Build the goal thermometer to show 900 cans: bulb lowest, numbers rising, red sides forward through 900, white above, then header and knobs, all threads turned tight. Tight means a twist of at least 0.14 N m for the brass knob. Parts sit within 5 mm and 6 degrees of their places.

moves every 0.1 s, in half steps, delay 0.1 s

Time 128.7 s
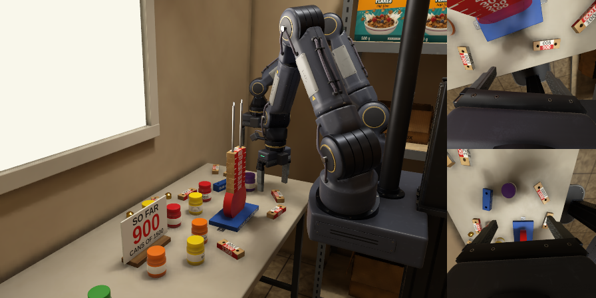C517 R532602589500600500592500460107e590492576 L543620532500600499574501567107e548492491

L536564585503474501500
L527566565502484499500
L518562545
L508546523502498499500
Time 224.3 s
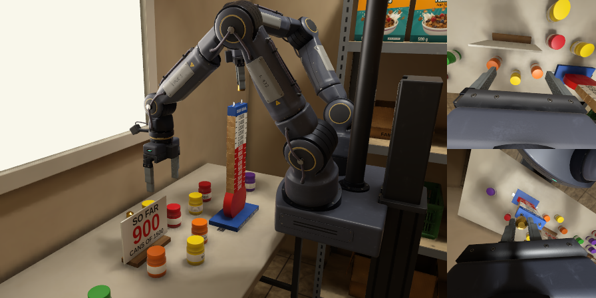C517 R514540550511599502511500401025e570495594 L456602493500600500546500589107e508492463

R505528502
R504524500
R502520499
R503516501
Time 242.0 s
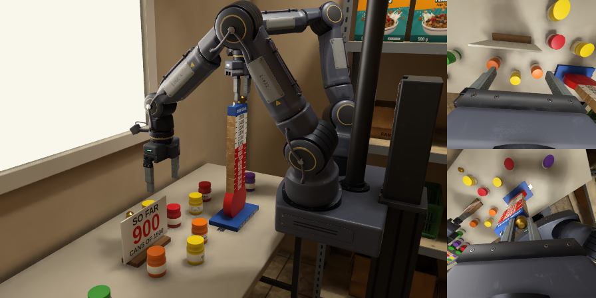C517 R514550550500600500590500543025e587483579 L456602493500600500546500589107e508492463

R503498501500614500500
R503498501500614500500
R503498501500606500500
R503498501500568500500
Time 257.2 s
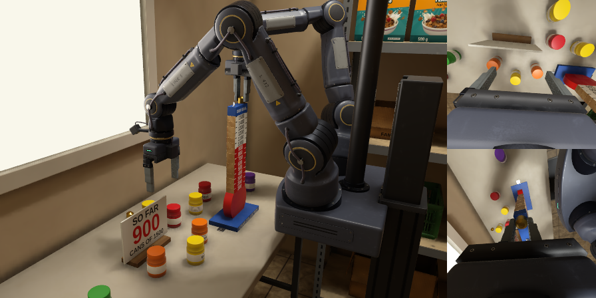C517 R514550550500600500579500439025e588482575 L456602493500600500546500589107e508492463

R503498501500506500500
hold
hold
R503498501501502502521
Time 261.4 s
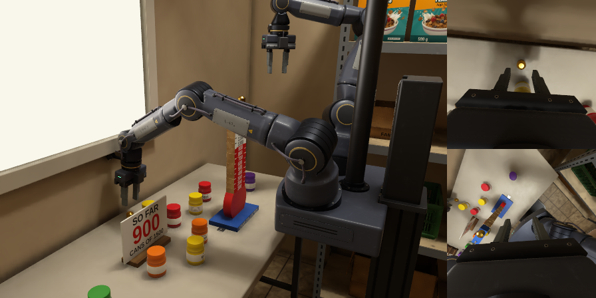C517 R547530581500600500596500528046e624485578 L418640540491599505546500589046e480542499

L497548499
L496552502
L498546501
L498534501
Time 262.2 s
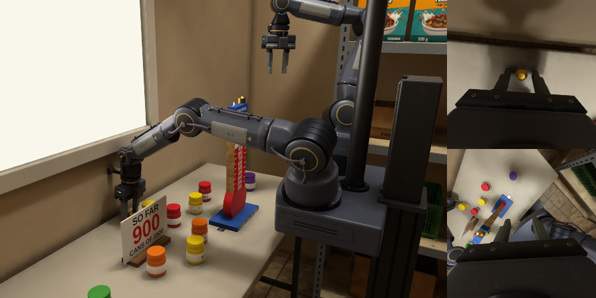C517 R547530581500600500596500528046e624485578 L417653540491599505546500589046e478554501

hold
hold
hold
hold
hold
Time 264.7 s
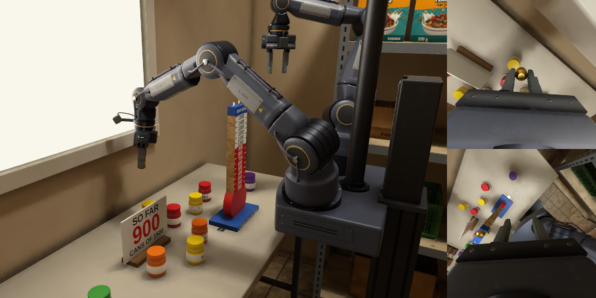C517 R547530581500600500596500528046e624485578 L432602539489599499487500599025e497511499

L579390495500430500500
L582396496499430498500
L586400496499430498500
L590402495500430500500
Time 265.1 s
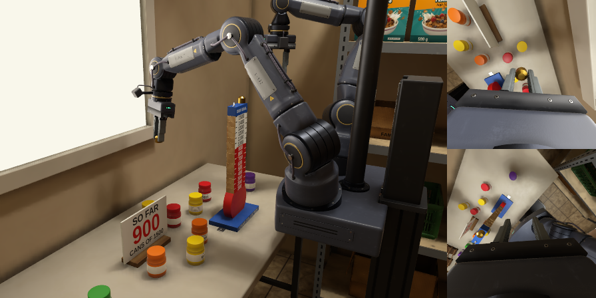C517 R547530581500600500596500528046e624485578 L448579539491599494440500580025e513497497

L594402495500430500500
L597408496499432498500
L599412497499430498500
L604420497500432500500
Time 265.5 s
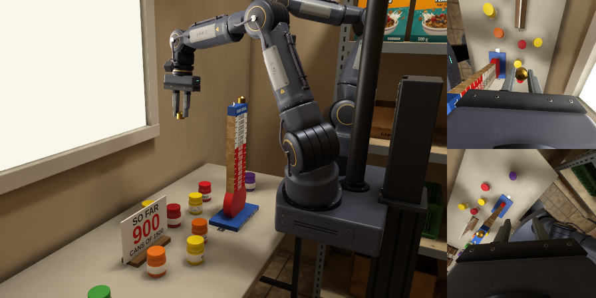C517 R547530581500600500596500528046e624485578 L470557538496599490406500534025e531486491

L608426497500438500500
L610438496499452498500
L606452496499468498500
L593468497498484501500
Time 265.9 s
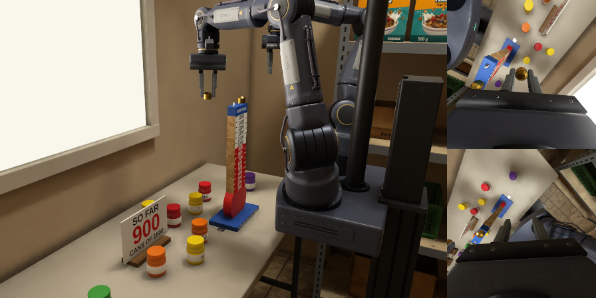C517 R547530581500600500596500528046e624485578 L490544537500599490400500497025e541482485

L575482497498494501500
L554494498
L532500499
L515500500
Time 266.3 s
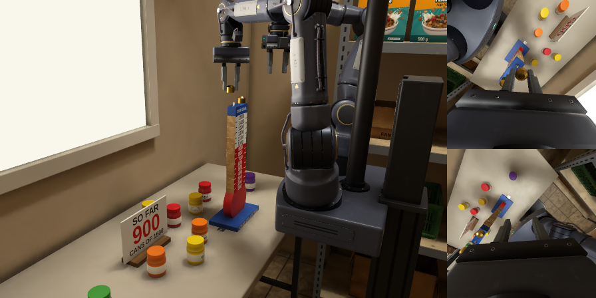C517 R547530581500600500596500528046e624485578 L506540537501599489401500489025e548480478

hold
hold
L501498497
L501500497
L503512497
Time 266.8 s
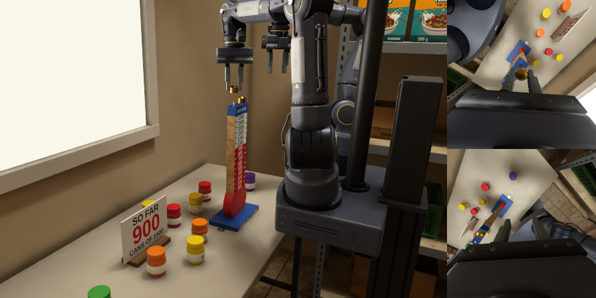C517 R547530581500600500596500528046e624485578 L507540537501599489401500490025e548479477

L502524495
L502528495
L501524497
L502518499
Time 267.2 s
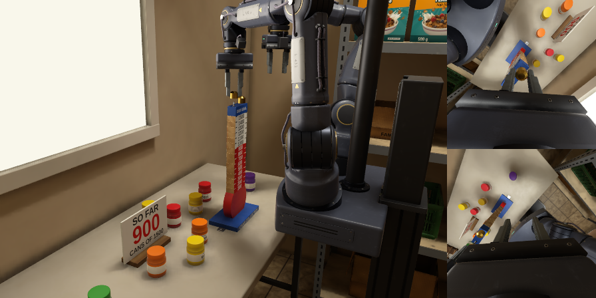C517 R547530581500600500596500528046e624485578 L508545537501599489401500490025e548479477

L502514499
L501512497
L501508497
hold
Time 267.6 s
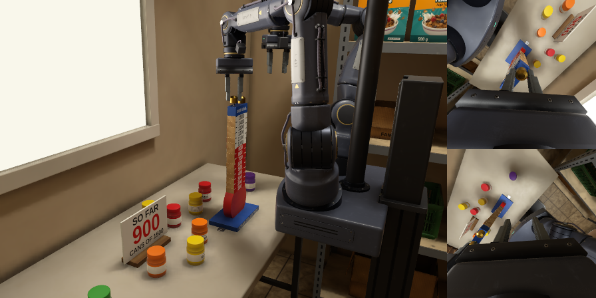C517 R547530581500600500596500528046e624485578 L508548537501599489401500490025e548479478

hold
hold
L501504497502500499490
L501508497502502499500
L501506497500510500500
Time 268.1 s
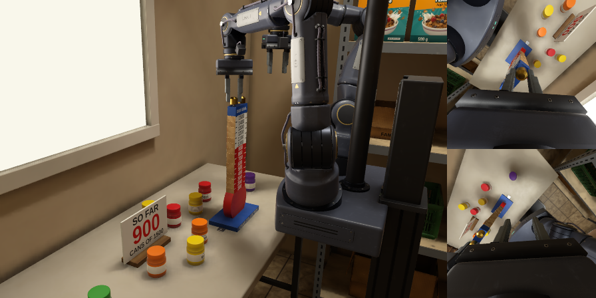C517 R547530581500600500596500528046e624485578 L508549537501599489401500490026e548479478

L501502497500520500500
L501502497500534500500
L501502497500544500500
L499502498500554500500
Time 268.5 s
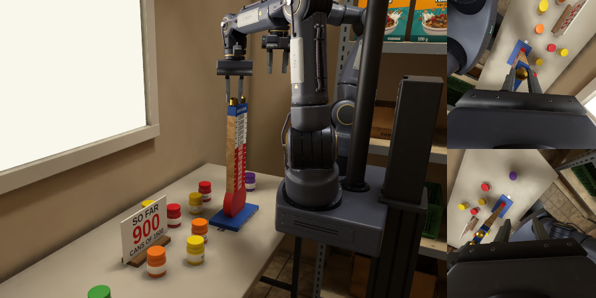C517 R547530581500600500596500528046e624485578 L508549537499599489400500508025e547479477

L499502498500560500500
L499502498500562500500
L499502498500562500500
L499502498500564500500
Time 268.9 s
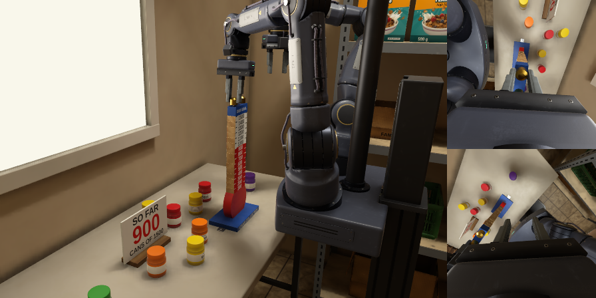C517 R547530581500600500596500528046e624485578 L507549537495599490412500548025e546479474

L499502498500564500500
L499502498500564500500
L499502498500564500500
L499502498500564500500
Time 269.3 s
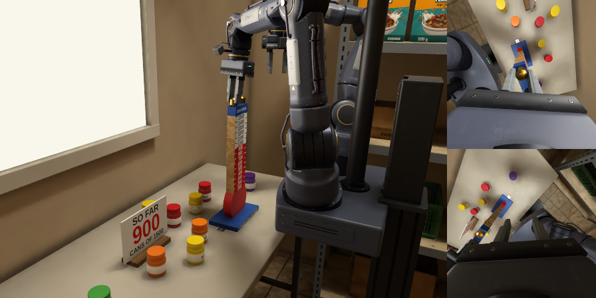C517 R547530581500600500596500528046e624485578 L507549537491599494448500585025e543479469

L499502498500564500500
L499502498500562500500
L499502498500564500500
L499502498500564500500
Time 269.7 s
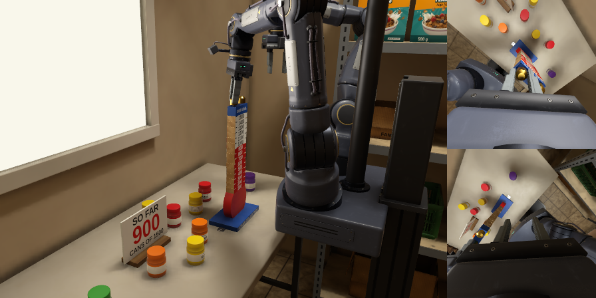C517 R547530581500600500596500528046e624485578 L507549537490599498485500599025e542479467

L499502498500564500500
L502502499500564500500
L502502499500564500500
L502502499500564500500
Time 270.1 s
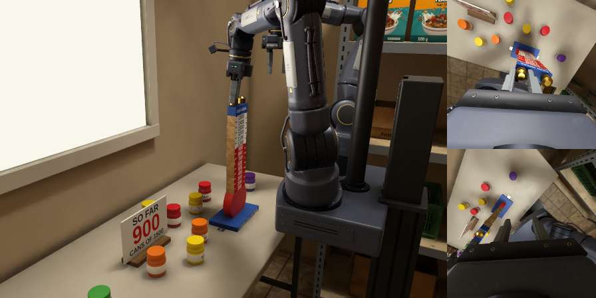C517 R547530581500600500596500528046e624485578 L507549537490599503530500595025e540479463

L502502499500564500500
L502502499500564500500
L501502497500562500500
L502502499500562500500
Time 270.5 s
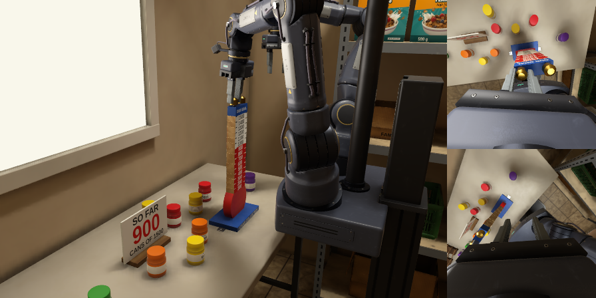C517 R547530581500600500596500528046e624485578 L507549537492599507569500572025e538480460

L502502499500564500500
L502500499500564500500
L501500497500562500500
L501500497500564500500
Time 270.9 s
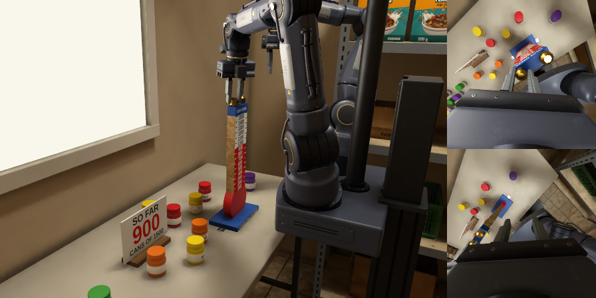C517 R547530581500600500596500528046e624485578 L508549537496599510594500534025e537480459

L501500497500562500500e499500503
L501500497500554500500
L501500497500544500500
L501500497500526500500
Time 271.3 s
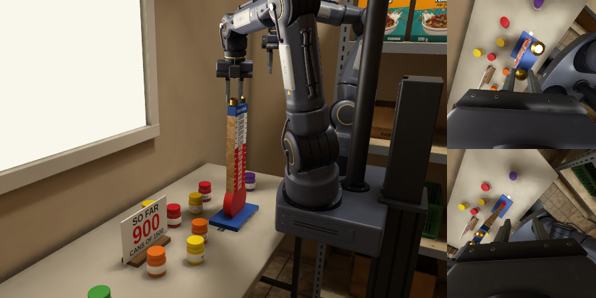C517 R547530581500600500596500528046e624485578 L508549537501599511600500493025e536480459

L501500497500510500500
hold
hold
L501502497500500500511
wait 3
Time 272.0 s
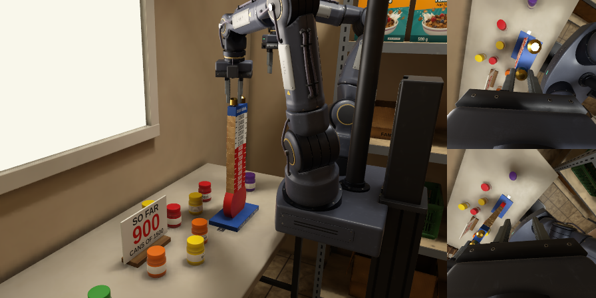C517 R547530581500600500596500528046e624485578 L508549537502599511599500484025e536480459

hold
hold
L502498499498500501500
L501498497488500503500
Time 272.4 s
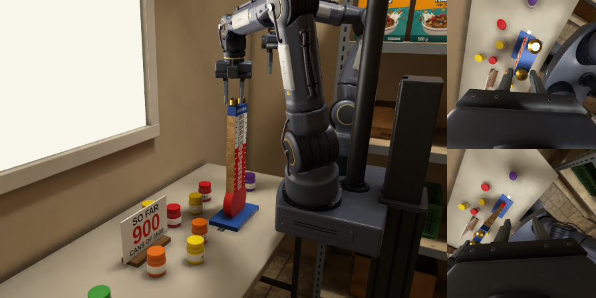C517 R547530581500600500596500528046e624485578 L508550537502599511599500485036e536480459

L501500497479492503500
L502500499485454500500
L502500499494414501500
L503498497500392500500
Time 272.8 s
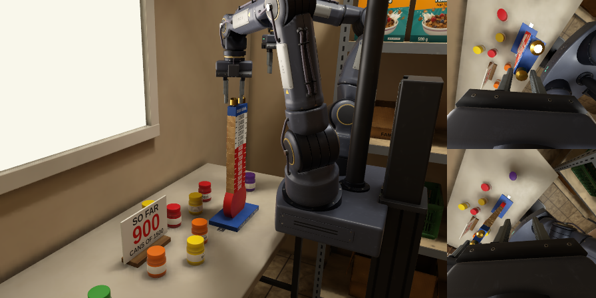C517 R547530581500600500596500528046e624485578 L507550537500600500600500498036e535480465

L503498497500388500500
L501498497500388500500
L502500499500388500500
L502500499500388500500e517496508
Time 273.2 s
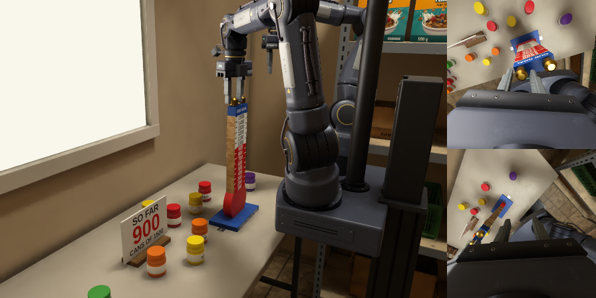C517 R547530581500600500596500528046e624485578 L508550537500600500572500570036e538480466

L501500497500388500500
L501498497500388500500
L501498497500388500500
L501498497501388502500
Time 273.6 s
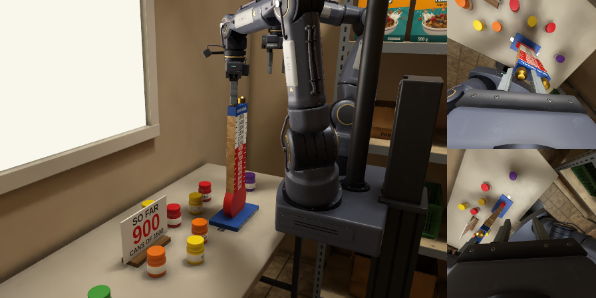C517 R547530581500600500596500528046e624485578 L508550537500600499497501600036e541479468

L501500497501390502500
L501500497500388500500e522498510
L502498499500390500500
L504498498500388500500
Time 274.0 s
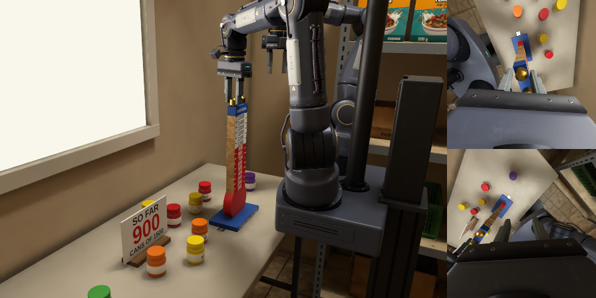C517 R547530581500600500596500528046e624485578 L507550537500600500426500567036e544479469

L503498497500390500500
L501500497501390502500
L502500499501394502479
L501500497500432500500
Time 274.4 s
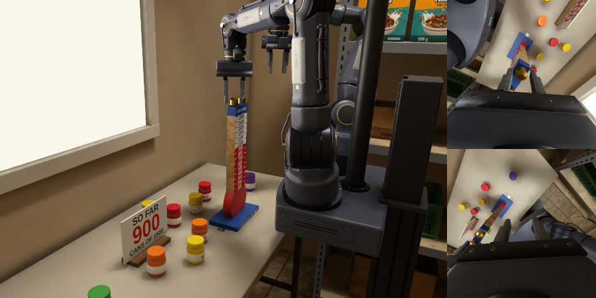C517 R547530581500600500596500528046e624485578 L508550537500600500400500491036e548479472

L501498497
hold
hold
hold
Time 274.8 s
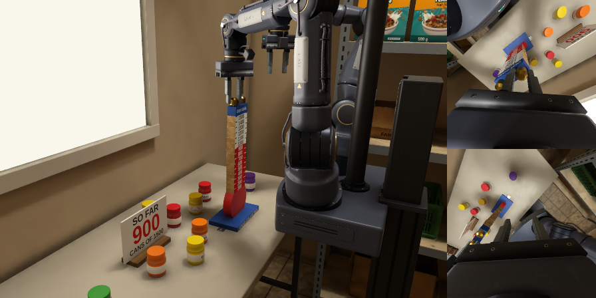C517 R547530581500600500596500528046e624485578 L508550537500600500407500462025e550479473

L501498497500508500500
L501500497500546500500
L501500497500588500500
L501500497500610500500
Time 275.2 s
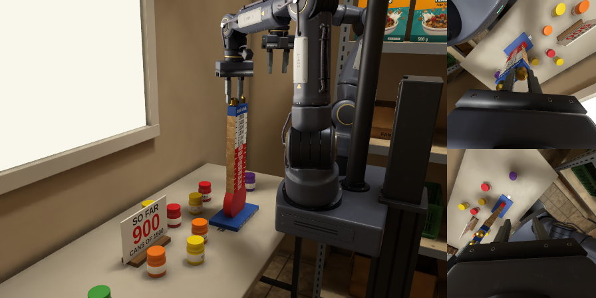C517 R547530581500600500596500528046e624485578 L508550537500600500403500475025e549479472

L501498497500616500500
L501498497500616500500
L501498497502614499500
L501498497500612500500e488502492
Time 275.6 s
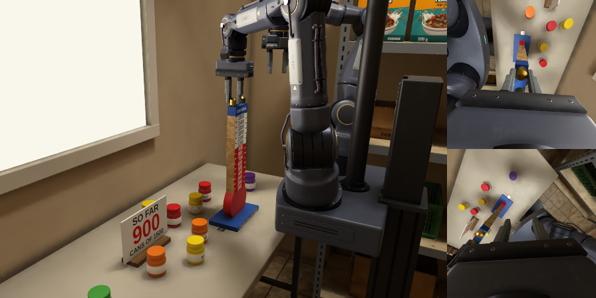C517 R547530581500600500596500528046e624485578 L508550537500600500416500554025e544479469

L501498497500616500500
L501498497500614500500
L501498497500614500500
L501498497500612500500
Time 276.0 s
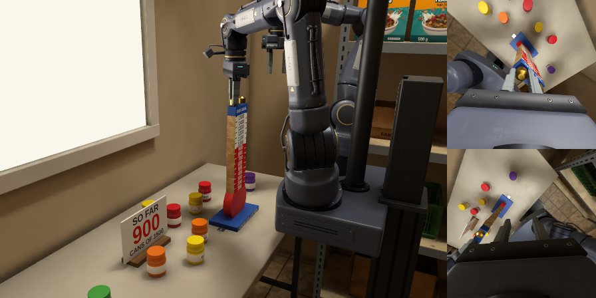C517 R547530581500600500596500528046e624485578 L508550537500600500484500599025e541479467

L501498497500614500500
L501498497500614500500
L501498497500614500500
L501498497500616500500
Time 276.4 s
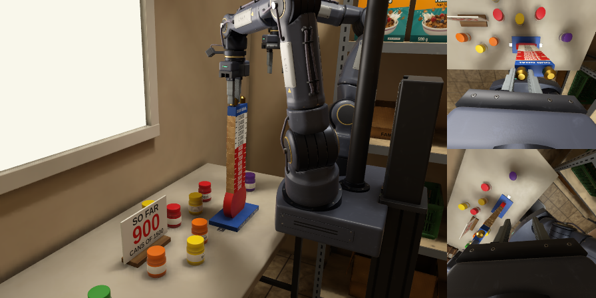C517 R547530581500600500596500528046e624485578 L508550537500600500561500579025e538480466

L501498497500616500500
L501498497500614500500e493500499
L501498497500618500500
L501498497500616500500
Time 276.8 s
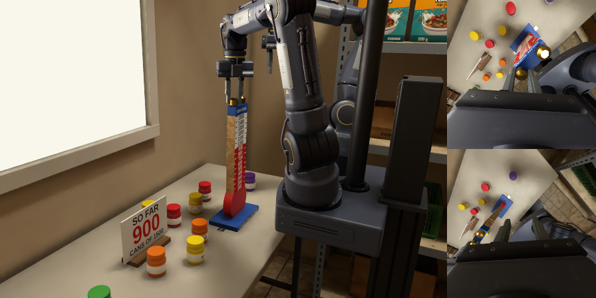C517 R547530581500600500596500528046e624485578 L508550537500600500600500507025e535480465

L501498497500614500500
L501498497500614500500
L501498497500614500500
L501498497500616500500
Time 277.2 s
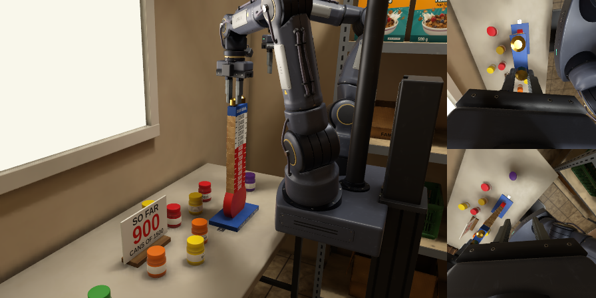C517 R547530581500600500596500528046e624485578 L508550537500600500572500431025e533481464

L501498497500616500500
L501498497500618500500
L501496497500614500500
L501496497500614500500e496502500
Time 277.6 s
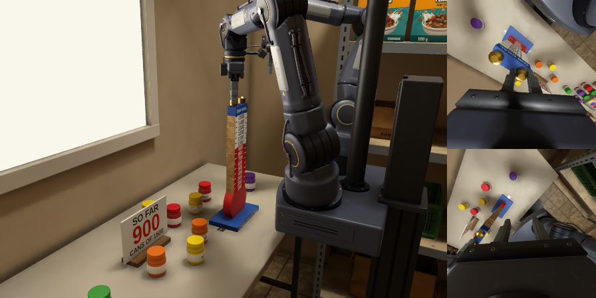C517 R547530581500600500596500528046e624485578 L508550537500600500496500400025e530481463

L501496497500608500500
L501496497500568500500
L501496497500526500500
hold
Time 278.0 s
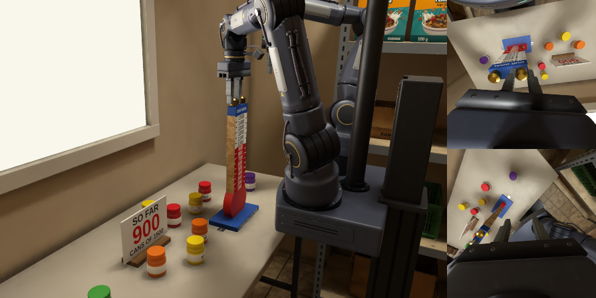C517 R547530581500600500596500528046e624485578 L508550537501600500432500427025e529482462

hold
L501496497500500500511
hold
hold
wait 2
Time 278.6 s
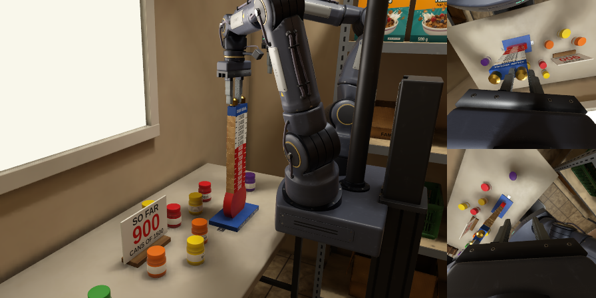C517 R547530581500600500596500528046e624485578 L507550537500600500430500428036e529482462

hold
L502500499500492500500
L502500499500454500500
L502500499501412502500
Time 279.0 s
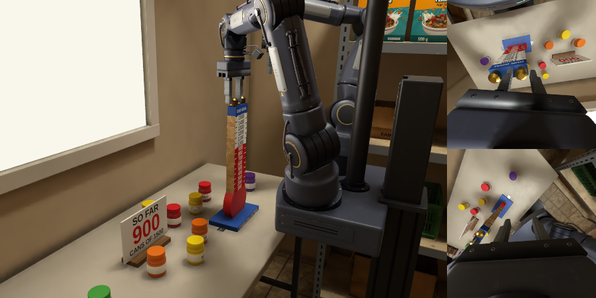C517 R547530581500600500596500528046e624485578 L507550537501600500435500424036e529482463

L503500497501390502500
L503498497500384500500
L501498497500384500500
L502498499500386500500
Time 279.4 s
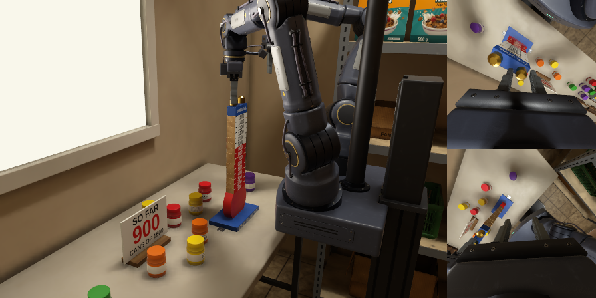C517 R547530581500600500596500528046e624485578 L508550537500600500509500400036e531481463

L502500499500388500500
L501500497500384500500
L501498497500384500500
L503498497500384500500e518496505
